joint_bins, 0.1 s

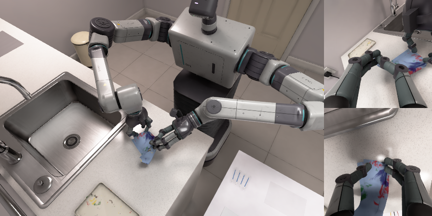R joints 127 21 -107 80 -67 87 66, 589 -29 31, -5 -1 -100, -98 21 5, 28, tips 0 -23 145, 12 22 146, -12 22 147. L joints 133 59 -107 126 -133 37 -54, 629 86 109, 80 -48 -36, -60 -66 -45, 0, tips 0 2 145, 12 -2 147, -12 -6 147. Torso joints 138. Camera 870 324 760, -47 -38 -80, -59 81 -4

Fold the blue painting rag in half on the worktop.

128 128 128 128 128 128 128 57 128 128 128 128 128 128 128 128 128 128 128 128 128 128 128 128 0 128 128 128 128 128 128 128 128 128 128
